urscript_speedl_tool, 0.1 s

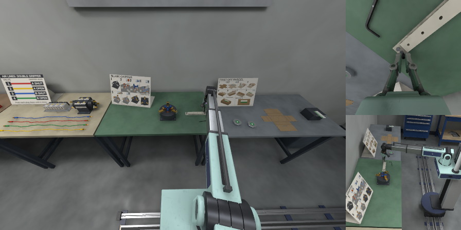R 312 785 803, 0 100 0, -78 0 63, 8. Base. Head -1 47. Camera 821, 0 73 68, 100 0 0

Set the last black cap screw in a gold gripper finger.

speedl(in_tool([-0.002, 0.000, -0.089, 0.00, 0.00, 0.00]), a=5)
rq_move(240)
set_base([0.000, 0.000, 0.00])
set_head([0.00, 0.00])
